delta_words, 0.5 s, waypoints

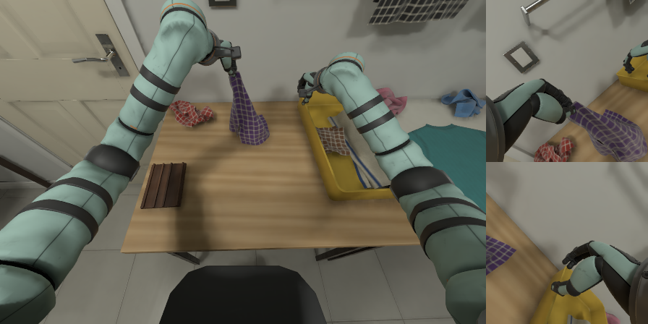R 203 365 529, -2 97 24, -9 -25 97, 38, tips 13 14 104, 18 64 105, 4 64 105. L -28 261 478, 27 94 20, -11 24 -97, 0, tips 14 -39 102, 17 -45 104, 4 -46 104. Base. Head 0 46. Camera 525, 0 82 57, 100 0 0

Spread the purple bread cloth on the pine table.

R up 6 away 2 tipaway 0 open 1t500500500i500500500m500502500 L up 8 away 2 tipaway 0t503475484i499519490m500509496 B500500500
